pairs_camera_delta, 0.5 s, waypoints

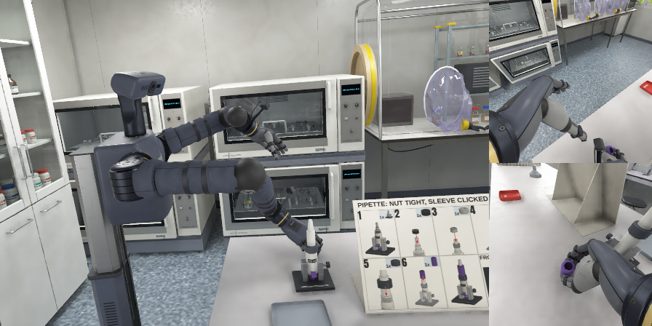R 239 289 1256, 46 73 51, 62 15 -77, 24, tips 16 26 124, 24 66 125, 6 65 125, -10 43 56, -22 42 51. L 133 -36 1330, 58 81 2, -34 27 -90, 96, tips 15 12 123, 21 -106 124, 4 -106 125, -13 -107 122, -28 -104 102. Base. Camera 1554, -8 -96 -25

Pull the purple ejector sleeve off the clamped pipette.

R: position x=+0 y=+2 z=+1 rotation rx=+0.0 ry=+0.1 rz=+0.0 grip=-14 thumb thumb_x=+0 thumb_y=+9 thumb_z=-1 index index_x=-1 index_y=-5 index_z=-1 middle middle_x=+0 middle_y=-4 middle_z=-1 ring ring_x=+0 ring_y=-1 ring_z=+0 little little_x=+0 little_y=+0 little_z=+0 | L: position x=+1 y=+0 z=+1 thumb thumb_x=+0 thumb_y=+0 thumb_z=+0 index index_x=+0 index_y=+0 index_z=+0 middle middle_x=+0 middle_y=+0 middle_z=+0 | base forward=+0 left=+0 turn_left=+0.0
